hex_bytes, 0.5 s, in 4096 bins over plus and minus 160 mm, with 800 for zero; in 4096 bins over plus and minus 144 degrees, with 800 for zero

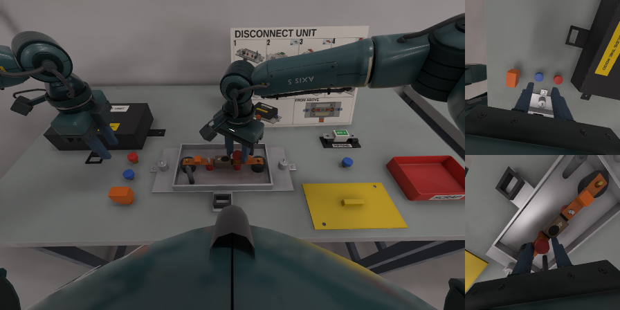R 13 400 339, 0 100 0, -83 0 56, 36. L -296 344 313, 0 100 0, -1 0 100, 35. Base. Head 0 50. Camera 459, 0 77 64, 100 0 0

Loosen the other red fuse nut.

8007FA8048017FF9E1DAB800800800800800800AE5800800800800800
